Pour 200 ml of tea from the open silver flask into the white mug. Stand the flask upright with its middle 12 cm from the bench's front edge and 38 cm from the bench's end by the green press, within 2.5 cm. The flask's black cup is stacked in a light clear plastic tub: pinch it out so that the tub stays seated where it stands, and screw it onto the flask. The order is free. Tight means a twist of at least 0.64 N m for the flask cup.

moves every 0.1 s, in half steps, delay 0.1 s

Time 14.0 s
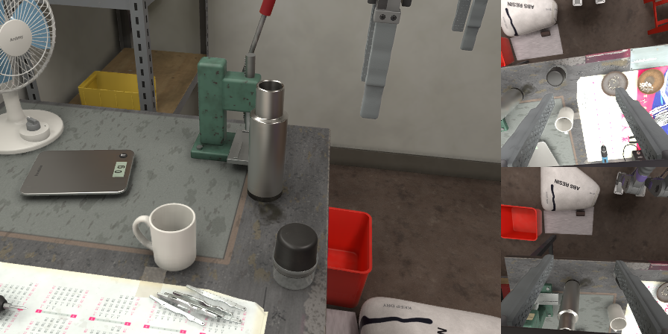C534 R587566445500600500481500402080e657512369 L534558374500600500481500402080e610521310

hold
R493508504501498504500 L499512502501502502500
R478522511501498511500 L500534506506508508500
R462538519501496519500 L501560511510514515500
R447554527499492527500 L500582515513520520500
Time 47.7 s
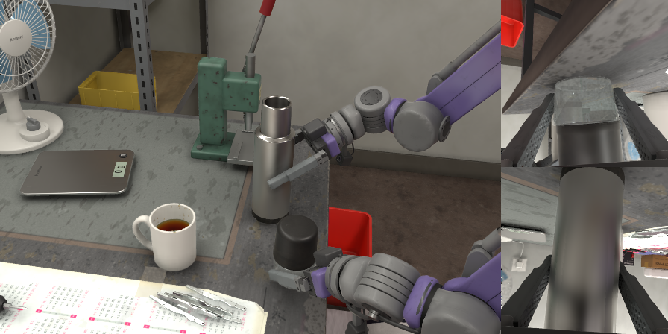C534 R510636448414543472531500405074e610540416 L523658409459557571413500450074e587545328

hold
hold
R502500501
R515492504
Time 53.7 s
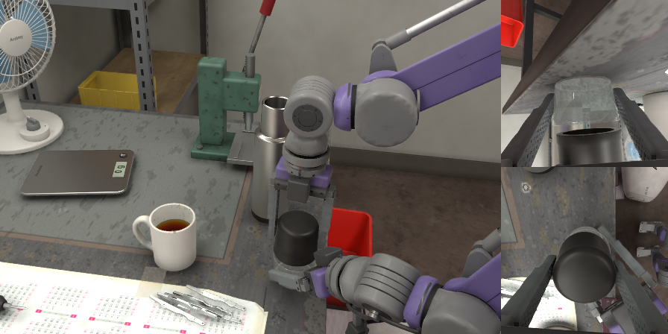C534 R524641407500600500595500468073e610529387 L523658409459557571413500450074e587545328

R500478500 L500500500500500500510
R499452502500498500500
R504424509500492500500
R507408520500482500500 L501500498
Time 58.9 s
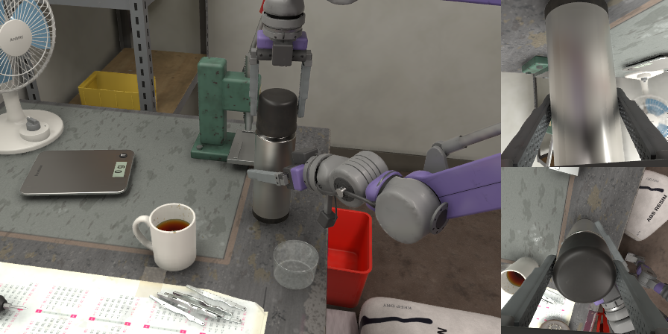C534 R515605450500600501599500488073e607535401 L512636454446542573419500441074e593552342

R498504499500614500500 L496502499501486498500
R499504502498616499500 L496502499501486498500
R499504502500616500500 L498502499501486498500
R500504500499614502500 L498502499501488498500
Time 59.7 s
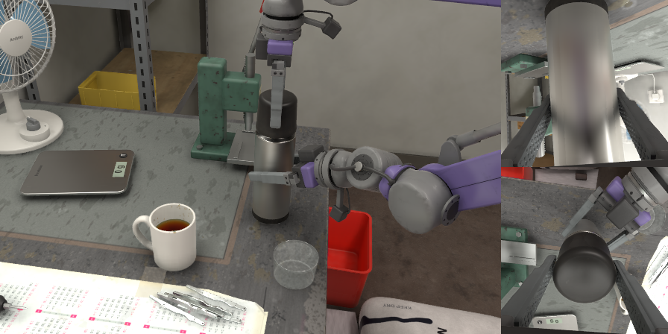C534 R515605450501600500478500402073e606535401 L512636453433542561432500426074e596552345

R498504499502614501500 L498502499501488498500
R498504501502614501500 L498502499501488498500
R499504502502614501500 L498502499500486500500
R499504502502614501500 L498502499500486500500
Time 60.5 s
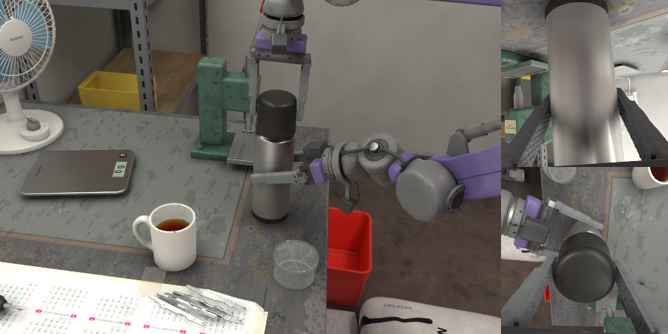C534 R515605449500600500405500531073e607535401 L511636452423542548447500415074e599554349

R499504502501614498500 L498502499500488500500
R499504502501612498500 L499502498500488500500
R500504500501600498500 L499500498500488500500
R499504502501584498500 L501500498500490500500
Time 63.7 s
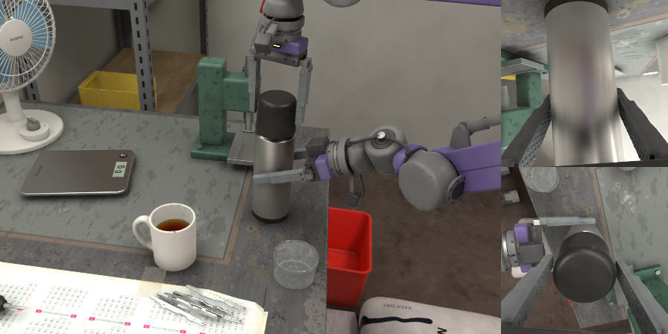C534 R515606450500600500408500540080e607535401 L510636452417542538458500409072e601557352

R500500500501396498500
R500500500498396499500
R500500500498396499500
R500500500500400500500
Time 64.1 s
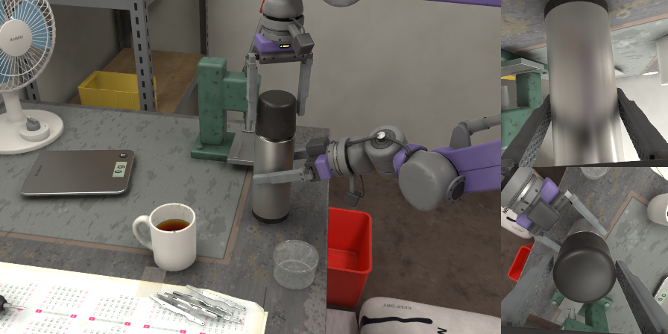C534 R515606450500600500406500465080e607535401 L510636452417542538458500409072e601557352

R500500500500418500500
R500500500500440500500
R500500500500468500500
hold
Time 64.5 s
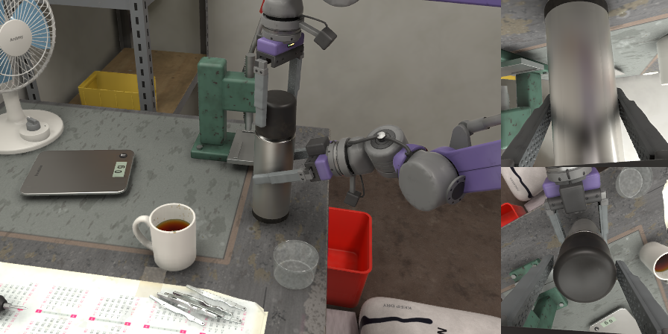C534 R515606450500600500438500422080e607535401 L510636452417542538458500409072e601557352

R500500500500498500500
R500500500500500500460
R500500500500500500460
R500500500500500500460
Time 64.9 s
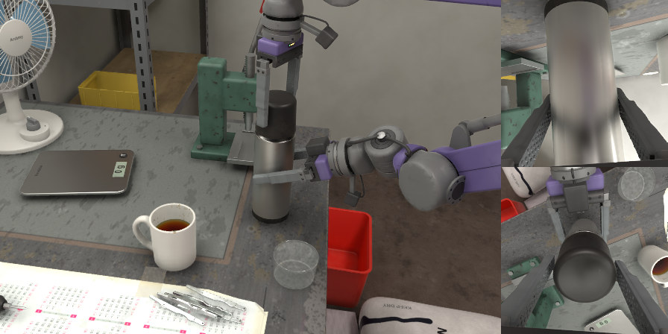C534 R515606450500600500439500420073e607535401 L510636452417542538458500409072e601557352

R500500500500500500490
R500500500500500500490
R500500500500500500490
hold
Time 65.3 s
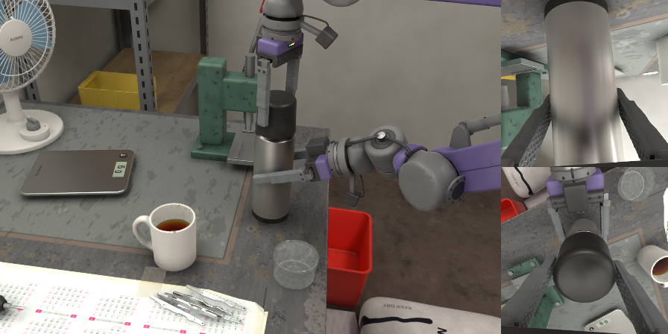C534 R515606450500600500440500420073e607535401 L510636452417542538458500409072e601557352

hold
hold
hold
R500502500500512500500
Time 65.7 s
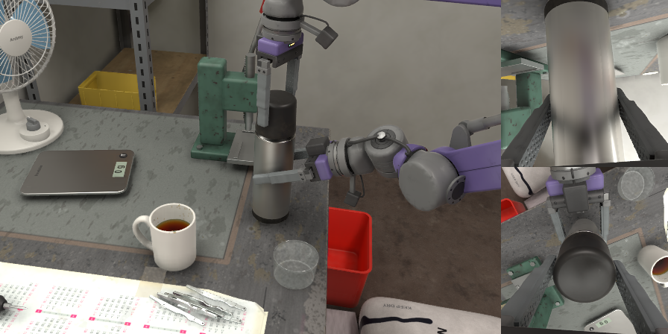C534 R515606450500600500440500420073e607535401 L510636452417542538458500409072e601557352

R500502500500528500500
R500502500500548500500
R500500500500492500500 L500500500500496500500
R499500502 L500500500499494502490
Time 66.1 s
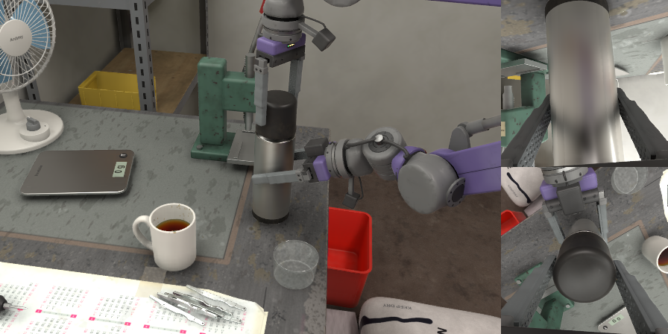C534 R515606450500600500429500430073e607535401 L510636452419542541454500411074e600556351

L500500500499494502490
L500500500500496500490
hold
R500500500500506500500
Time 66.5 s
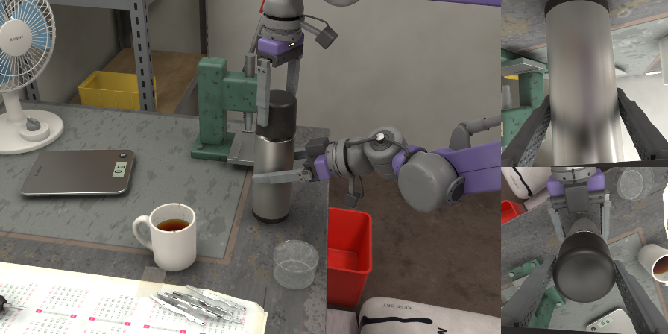C534 R515605450500600500438500421073e607535401 L510636452418542540457500410073e601556351

R500502500500514500500
R500502500500516500500
R500502500500510500500
hold
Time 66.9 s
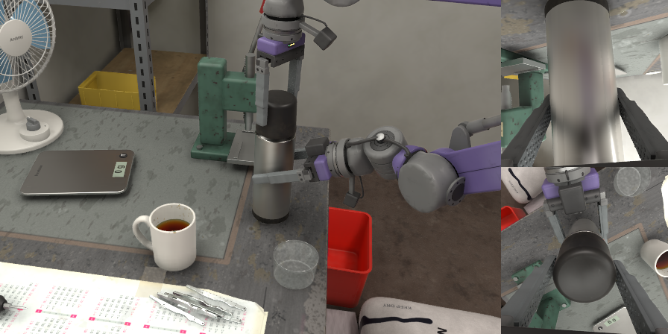C534 R515606450500600500432500427073e607535401 L510636452418542540457500410073e601556351

R498502499500502500500
hold
hold
R500502500500500500510
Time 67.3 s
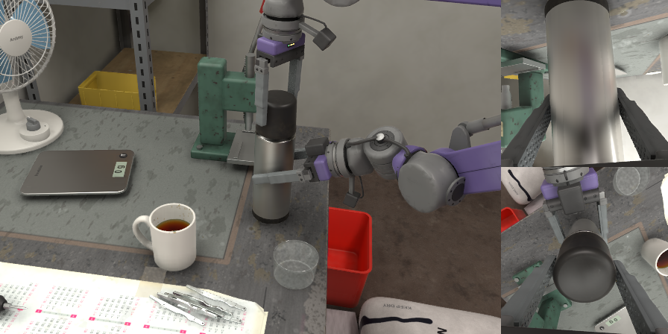C534 R515606450500600500432500427073e607535401 L510636452418542540457500410073e601556351

R500500500502498501500
R500500500502484501500
R500500500500468500500
R500500500500448500500 L500500500498500499500
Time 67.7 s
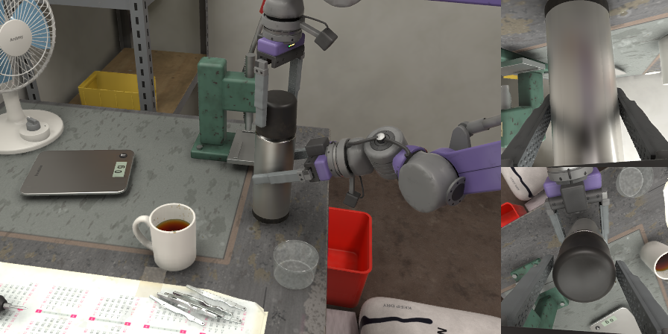C534 R515606450500600501438500422080e607535401 L510636452418542539457500410073e601556351

R500500500501434498500
R500500500501440498500
R498500499500456500500
R500500500500476500500
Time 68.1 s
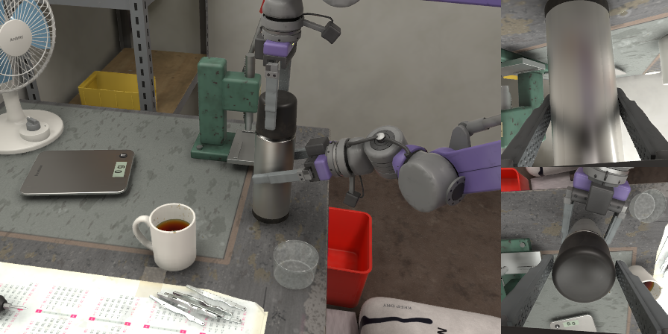C534 R515606450500600501475501403080e607535401 L510636452418542539457500410073e601556352

hold
R500500500500498500500
R500500500500500500460
R500500500500500500460
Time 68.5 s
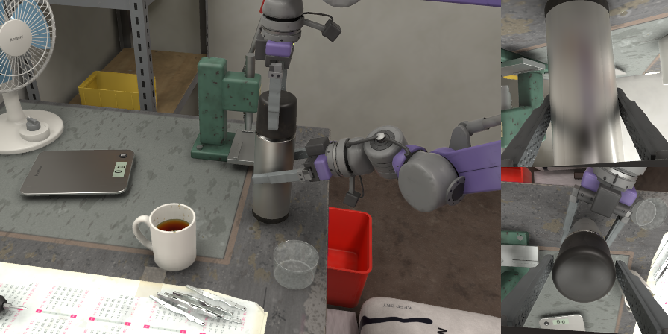C534 R515606450500600501482501402080e607535401 L510636452418542539457500410073e601556351

R500500500500500500460
R500500500500500500490
R500500500500500500490
R500500500500500500490
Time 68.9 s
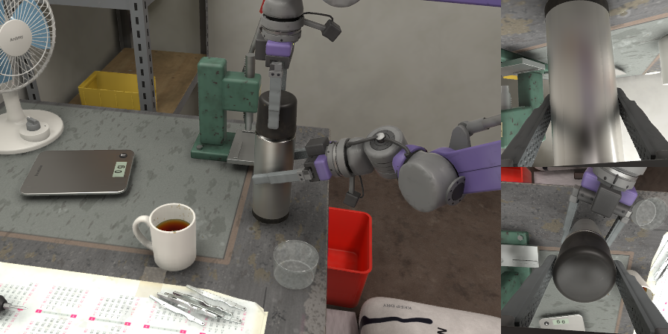C534 R515606450500600501482501402072e607535401 L510636452418542539457500410073e601556351

hold
hold
hold
hold
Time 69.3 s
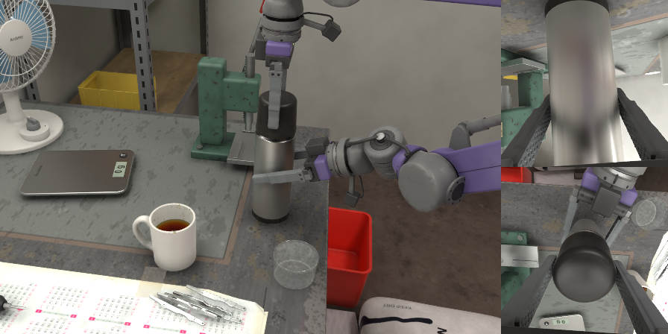C534 R515606450500600501482501402072e607535401 L510636452418542539457500410073e601556351

hold
hold
R500500500500512500500
R500502500500528500500
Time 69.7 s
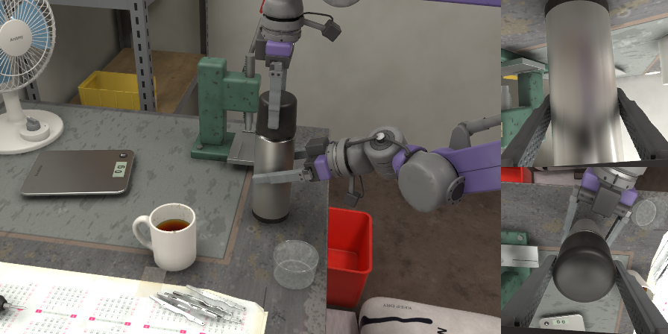C534 R515606450500600501481501402072e607535401 L510636452418542539457500410073e601556351

R500502500500544500500
R500500500500496500500 L500500500500498500500
hold
hold
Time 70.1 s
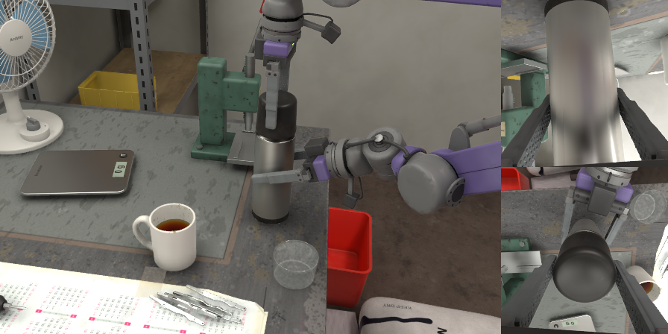C534 R515606450500600501477501403072e607535401 L510636452419542541455500411074e600556351

hold
hold
R500500500500512500500
R500502500500522500500
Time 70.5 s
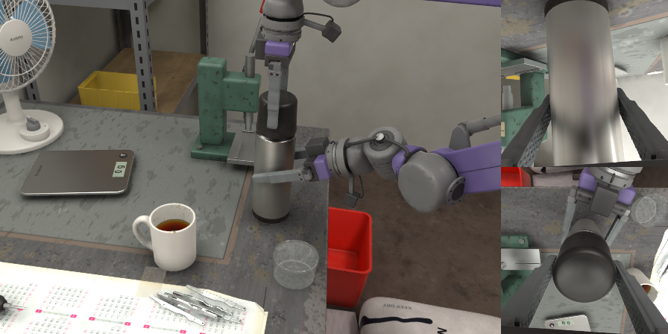C534 R515606450500600501476501403072e607535401 L511636452419542540456500410074e601556351

R500502500500516500500
R498502499500506500500
hold
hold
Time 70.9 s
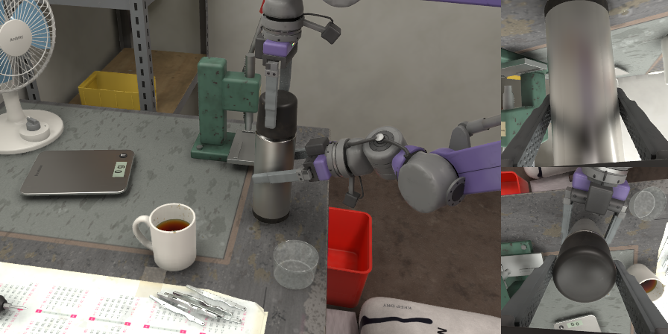C534 R515606450501600501468501405072e607535401 L511636452419542541455500411074e600556351

R500504500
R500508500
R500510500500504500500
R498512499500506500500
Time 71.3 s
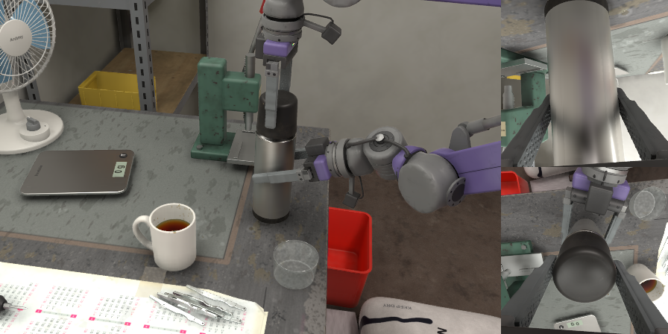C534 R515606450500600501468501405072e607535401 L511636452419542541455500411074e600556351

R498514499500508500500
R498514501500510500500
R498514501500514500500
R498514501500516500500
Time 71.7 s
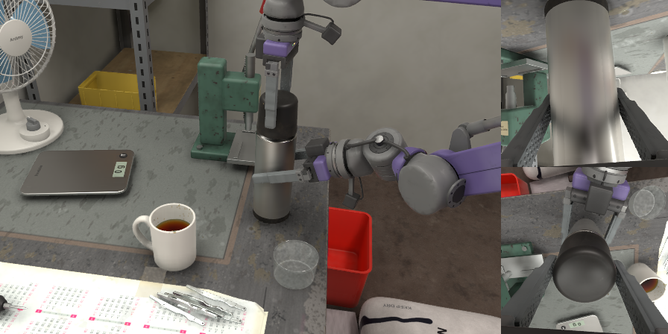C534 R515606450501600501465501406072e607535401 L511636452420542543453500412074e600556351

R498514501500514500500
R498514501500512500500
R498514501500512500500
R498514501500514500500
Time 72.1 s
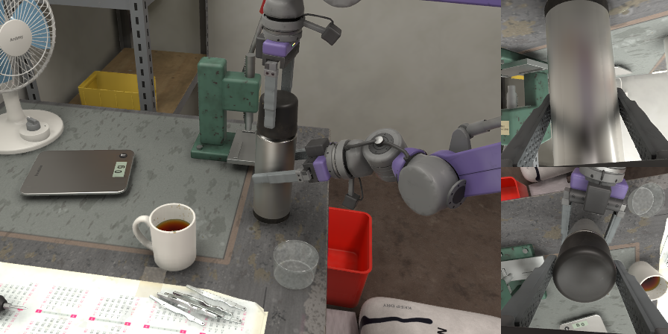C534 R516606450501600501462501408072e607535401 L511636452420542543452500412074e600556351

hold
R498514501500512500500
hold
R498514501500510500500
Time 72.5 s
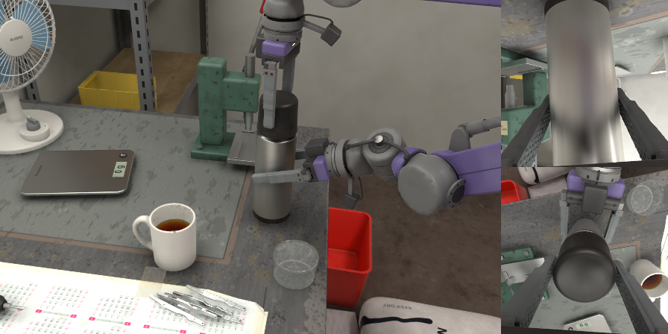C534 R516606450501600501458501409072e607535401 L511635452420542543453500412074e600556351

R496514501500510500500
R496514501500510500500
R496514501500510500500
R497514503500510500500
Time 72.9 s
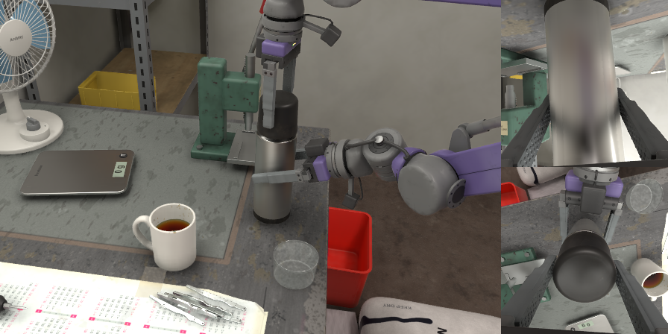C534 R516606450501600501456501410072e607535401 L511635452420542542453500412074e600556351

R497514503500512500500
R497514503500516500500
R497514503500516500500
R498514501500514500500
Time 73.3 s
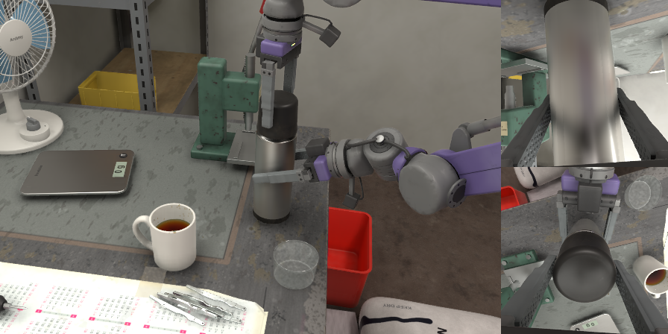C534 R516606450501600501451501413072e607535401 L511635452419542542454499411073e600556351

R498514501500514500500
R498514501500514500500
R497514503500514500500
R495514503500512500500
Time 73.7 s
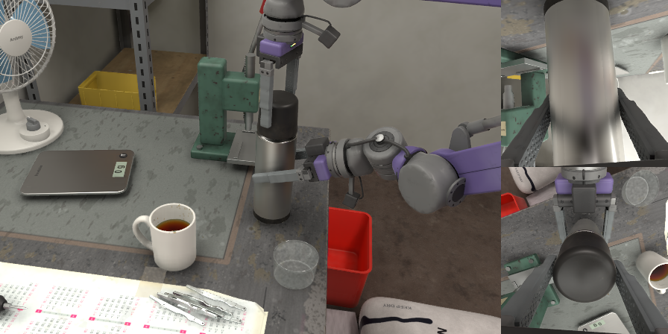C534 R516606450501600501445501416072e607535401 L511635452419542541454500411072e600556351

R495514503500514500500
R495514503500516500500
R497514503500516500500
R498502501500498500500 L499502502500500500500
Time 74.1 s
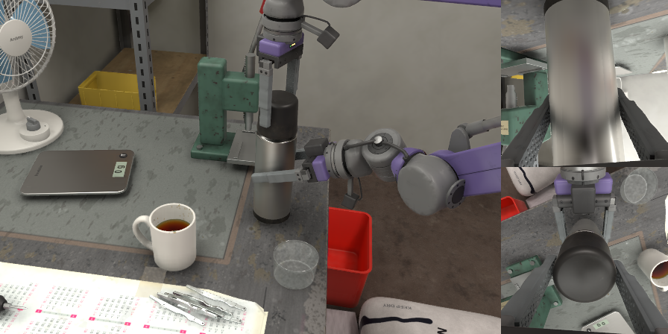C534 R516606450501600500442501418072e606535401 L511635452420542544452500412072e600556351

hold
hold
hold
hold
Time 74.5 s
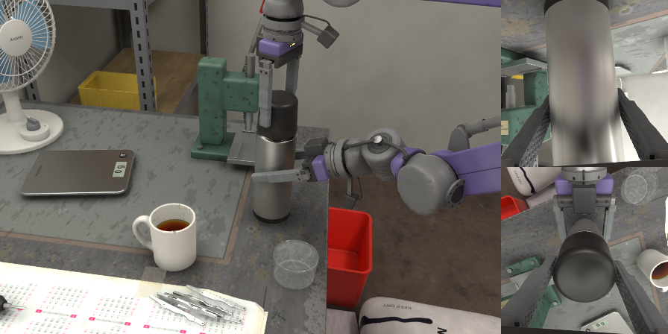C534 R516606450501600500443501418072e607535401 L510635452420542543452500412072e600556350

R499502502500500500510 L500502500500500500510
hold
hold
hold
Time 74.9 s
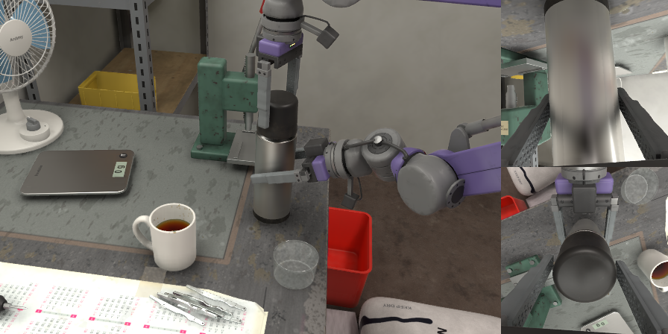C534 R515606450501600500443501418080e606535401 L511636453420542543452500412080e600556350

R500496500 L505496497
R501482498 L520486489
R501466498 L536474481
R501448498 L553464473
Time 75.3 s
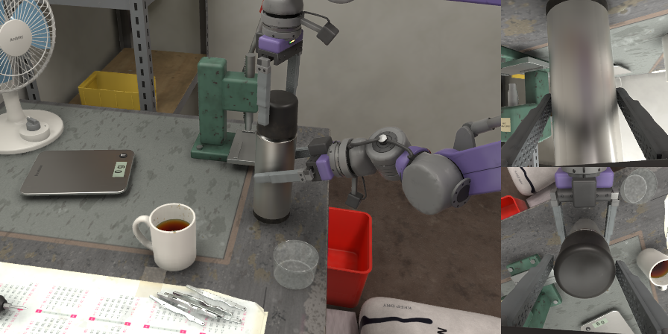C534 R515603450501600500443501418080e607535401 L513634451420542543452500412080e601554350

R500440500 L561460467
R500436500 L563458465
R500440500 L560458468
R500452500 L548466474
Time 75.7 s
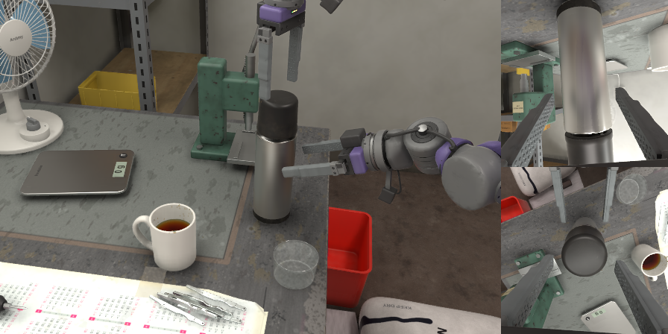C534 R515590450501600500443501418080e606536401 L526625444420542543452500412080e607542344

R500468500 L536476481
R499486502 L517488490
hold
hold
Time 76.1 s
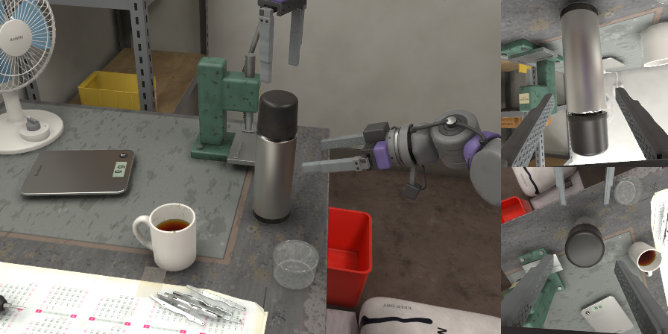C534 R515584450501600500443501418080e605537402 L532620441420542543452500412080e611536339

hold
hold
hold
hold
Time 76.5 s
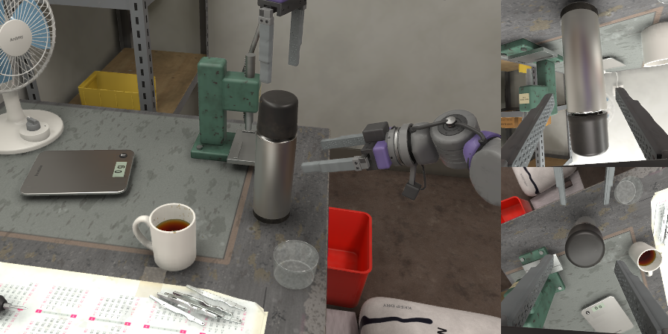C534 R515585450501600500443501418080e605537402 L532620441420542543452500412080e611536339

hold
hold
hold
hold
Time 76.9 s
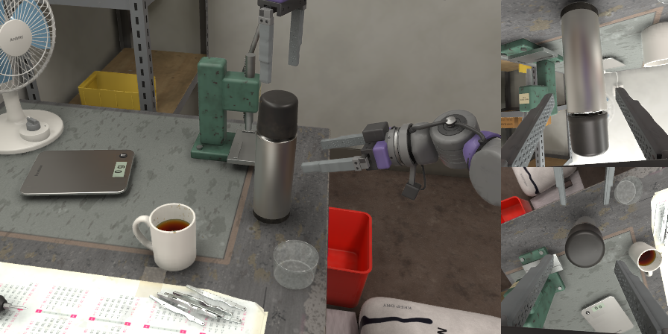C534 R515585450501600500443501418080e605537402 L532620441420542543452500412080e611536339

hold
hold
hold
hold
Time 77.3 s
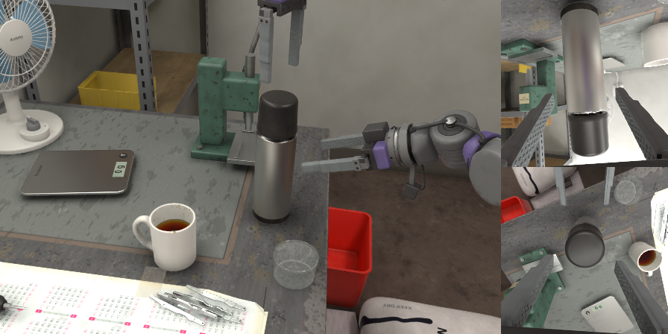C534 R515585450501600500443501418080e605537402 L532620441420542543452500412080e611536339

hold
hold
hold
hold
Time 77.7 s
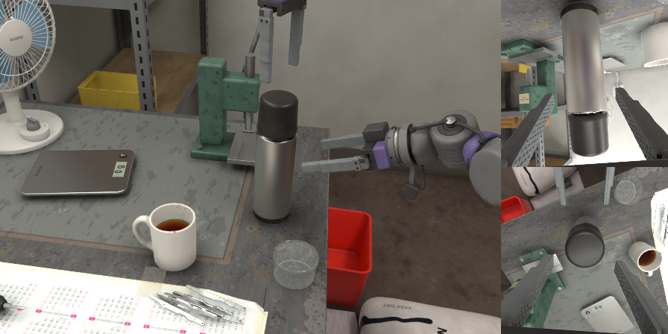C534 R515585450501600500443501418080e605537402 L532620441420542543452500412080e611536339

done
